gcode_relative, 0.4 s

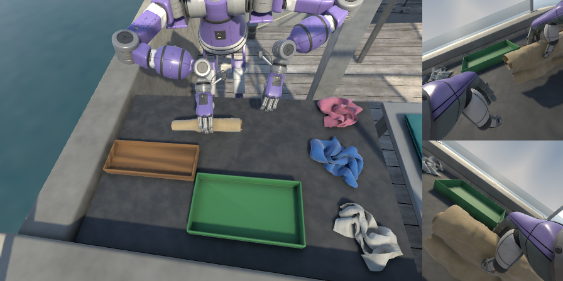R 535 -23 907, 17 4 -98, 98 0 17, 47, tips 16 16 124, 21 79 126, 4 79 125, -13 76 122. L 421 195 902, 0 -24 -97, -100 3 0, 32, tips 14 -23 124, 21 -71 126, 4 -71 125, -13 -71 122. Base. Camera 1064 92 1647, -52 -12 -85, -7 99 -11

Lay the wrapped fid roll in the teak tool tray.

T1 G91 G1 X0.0 Y0.0 Z0.0 A0.0 B0.0 C0.0 S32.9
T2 G91 G1 X0.0 Y0.0 Z0.0 A0.0 B0.0 C0.0 S32.5
M100 (base) 8.0 -15.3 0.0
